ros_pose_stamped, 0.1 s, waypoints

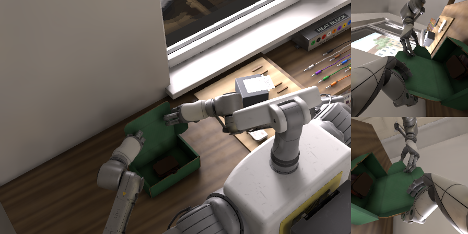R 633 -89 961, 68 15 -71, 23 89 40, 54, tips 13 16 134, 26 86 135, 7 85 135, -11 44 72. L 644 110 961, 66 -25 -71, -10 91 -41, 54, tips 13 -15 134, 25 -85 135, 7 -85 135, -11 -44 70. Base. Camera -393 583 2383, 55 -36 -75, -62 -78 -8
right_pose: {position: {x: 0.6329, y: -0.0890, z: 0.9607}, orientation: {x: 0.183, y: 0.907, z: 0.153, w: 0.346}}
right_gripper: {position: 0.0541}
right_thumb: {thumb_x: 0.0128, thumb_y: 0.0156, thumb_z: 0.1340}
right_index: {index_x: 0.0256, index_y: 0.0864, index_z: 0.1353}
right_middle: {middle_x: 0.0069, middle_y: 0.0853, middle_z: 0.1349}
right_ring: {ring_x: -0.0109, ring_y: 0.0435, ring_z: 0.0717}
left_pose: {position: {x: 0.6443, y: 0.1097, z: 0.9611}, orientation: {x: -0.121, y: 0.917, z: -0.180, w: 0.334}}
left_gripper: {position: 0.0539}
left_thumb: {thumb_x: 0.0127, thumb_y: -0.0149, thumb_z: 0.1339}
left_index: {index_x: 0.0252, index_y: -0.0848, index_z: 0.1351}
left_middle: {middle_x: 0.0068, middle_y: -0.0852, middle_z: 0.1353}
left_ring: {ring_x: -0.0110, ring_y: -0.0436, ring_z: 0.0701}
base: {forward: 0.0000, left: 0.0000, turn_left: 0.000}

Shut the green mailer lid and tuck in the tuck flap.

right_pose: {position: {x: 0.6294, y: -0.0785, z: 0.9605}, orientation: {x: 0.254, y: 0.889, z: 0.125, w: 0.361}}
right_gripper: {position: 0.0534}
right_thumb: {thumb_x: 0.0128, thumb_y: 0.0173, thumb_z: 0.1340}
right_index: {index_x: 0.0257, index_y: 0.0869, index_z: 0.1352}
right_middle: {middle_x: 0.0067, middle_y: 0.0858, middle_z: 0.1355}
right_ring: {ring_x: -0.0109, ring_y: 0.0435, ring_z: 0.0719}
left_pose: {position: {x: 0.6402, y: 0.1024, z: 0.9598}, orientation: {x: -0.187, y: 0.906, z: -0.151, w: 0.348}}
left_gripper: {position: 0.0564}
left_thumb: {thumb_x: 0.0126, thumb_y: -0.0137, thumb_z: 0.1346}
left_index: {index_x: 0.0251, index_y: -0.0857, index_z: 0.1352}
left_middle: {middle_x: 0.0066, middle_y: -0.0867, middle_z: 0.1355}
left_ring: {ring_x: -0.0110, ring_y: -0.0439, ring_z: 0.0714}
base: {forward: 0.0000, left: -0.0002, turn_left: 0.000}
